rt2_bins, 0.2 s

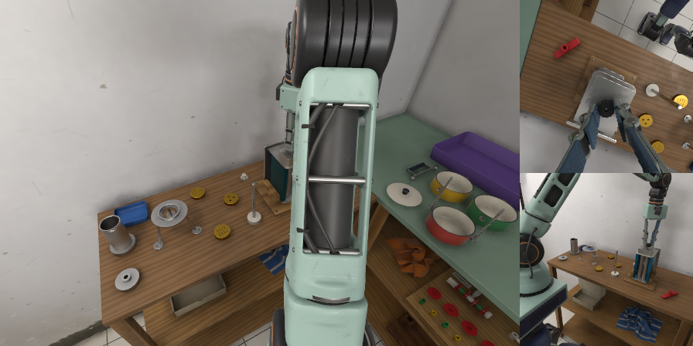R 501 -289 236, 1 0 -100, -62 79 -1, 25. Base. Camera -7 95 668, 66 -36 -66, -48 -88 0

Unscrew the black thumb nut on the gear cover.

0 128 128 128 128 128 214 215 128 128 128
